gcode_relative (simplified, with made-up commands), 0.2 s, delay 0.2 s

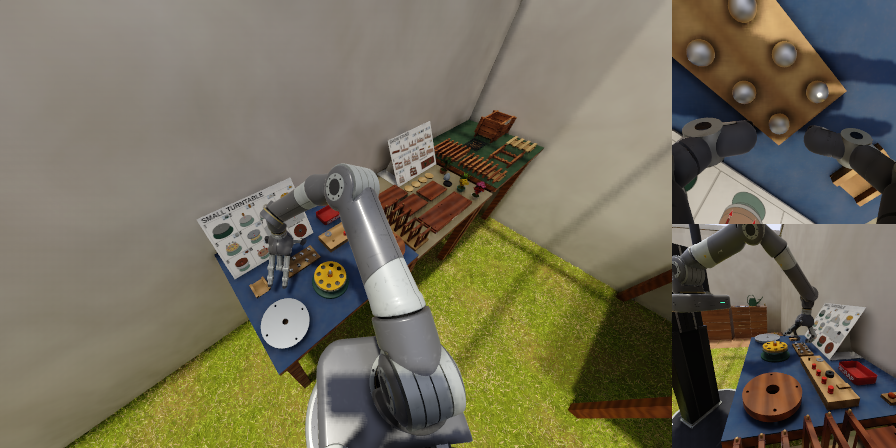R 566 327 841, -10 2 -99, -98 18 10, 35, tips 0 -33 159, 30 124 157, 0 25 160, -30 123 159. Base. Camera 18 150 1703, 66 -6 -75, -9 -100 0

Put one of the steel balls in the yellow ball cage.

G91 G1 X2.3 Y2.8 Z-10.5 A0.0 B0.0 C0.0 S29.9
M100 (thumb) 0.0 -1.5 0.6
M100 (middle) 0.0 1.5 0.0
